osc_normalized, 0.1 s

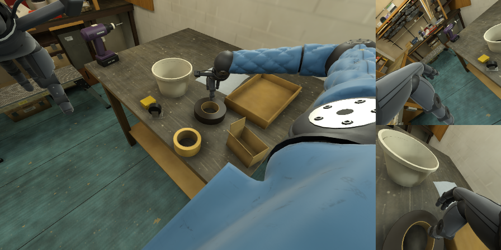R 465 -547 85, 0 0 -100, 72 -70 0, 55, tips 17 11 124, 27 82 125, 6 83 125, -16 83 121. L 467 -51 346, 0 0 -100, -100 0 0, 96, tips 17 13 122, 29 -106 123, 6 -107 125, -18 -107 121. Camera 98 -56 552, 48 -45 -75, -69 -73 0

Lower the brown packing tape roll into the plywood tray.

[-0.001, 0.000, -0.009, 0.000, 0.000, 0.000, -0.15, 0.000, 0.000, 0.000, 0.000, 0.000, 0.000, 0.000, 0.000, 0.000, 0.000, 0.000, 0.000, 0.000, 0.000, 0.000, 0.000, 0.000, 0.000, -1.00, 0.000, 0.000, 0.000, 0.000, 0.000, 0.000, 0.000, 0.000, 0.000, 0.000, 0.000, 0.000]
